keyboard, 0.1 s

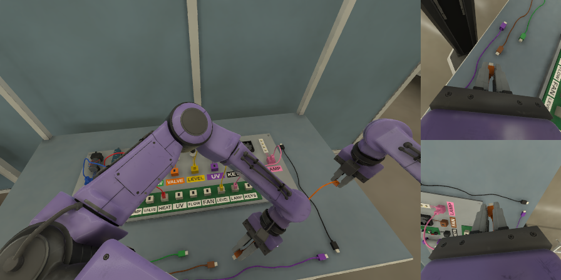R 414 530 315, -2 100 0, 48 1 -88, 15. L 87 624 133, -59 73 -35, -52 0 86, 15. Base. Camera 691, 0 73 68, 100 0 0

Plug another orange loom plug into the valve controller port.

R> d1 r8 s1 e2 j1 x15 L> d5 r11 w3 i1 e1 l4 x15
